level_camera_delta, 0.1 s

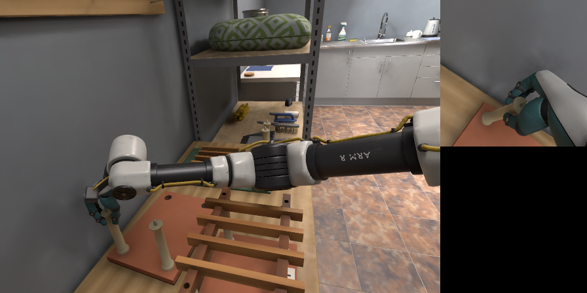R -328 433 451, -2 100 1, -97 -2 26, 14, tips 15 30 124, 24 57 125, 6 61 125, -10 43 56, -22 42 51. Base. Camera 583, -4 47 88, 100 9 0

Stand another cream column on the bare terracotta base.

R500505500500500500487t501514496i499494497m500492497r500500500l501499501 B500500500
